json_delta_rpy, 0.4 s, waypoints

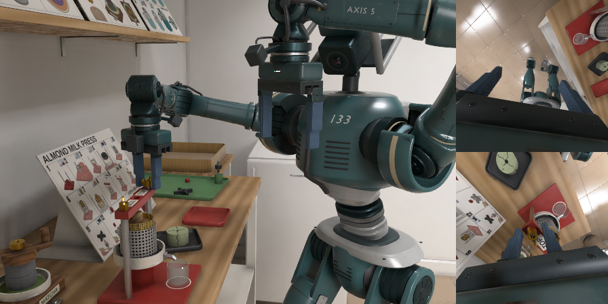R 496 -156 216, 0 1 -100, -44 90 1, 37. L 376 182 362, 0 0 -100, 0 -100 0, 110. Base. Camera 843 736 491, -52 -83 -21, -85 53 0

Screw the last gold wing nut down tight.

{"right": {"position": {"x": -29.7, "y": 11.3, "z": 3.1}, "rotation": {"roll": 0.1, "pitch": 0.0, "yaw": 0.5}}, "left": {"position": {"x": -0.4, "y": -0.1, "z": 0.8}}, "base": {"forward": -0.2, "left": -0.3, "turn_left": 0.0}}
